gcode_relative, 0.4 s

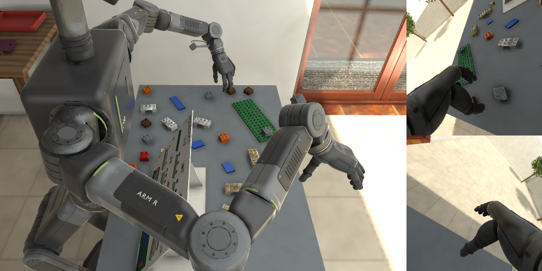R 567 -146 1047, 0 0 -100, 100 0 0, 96, tips 15 -12 123, 21 106 124, 4 106 125, -13 107 122, -28 104 102. L 355 560 825, 1 1 -100, -51 86 0, 62, tips 15 -8 124, 24 -85 125, 6 -85 125, -10 -41 66, -21 -39 60. Base. Camera 258 -676 1688, 1 73 -69, 100 -1 0

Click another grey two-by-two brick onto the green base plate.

T1 G91 G1 X-0.4 Y0.1 Z0.2
T2 G91 G1 X-47.5 Y-3.8 Z-15.6 A-0.3 B0.0 C-15.4 S62.4
